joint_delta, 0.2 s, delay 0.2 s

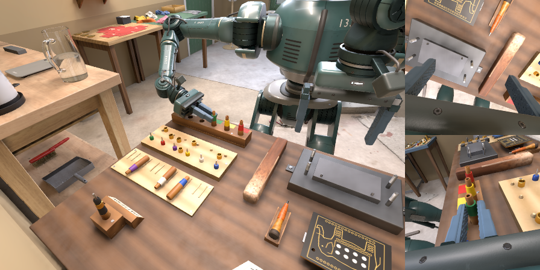R joints 91 102 -121 118 -18 55 -111, 302 -270 59, 20 94 -29, 98 -20 1, 16. L joints 106 18 -88 82 -75 99 -114, 478 42 200, 0 0 -100, 0 -100 0, 110. Torso joints 302. Base. Camera 870 -54 455, -72 -32 -61, -37 93 -5

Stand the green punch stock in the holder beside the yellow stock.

R497496495497503497493484 L500500500499500500500500
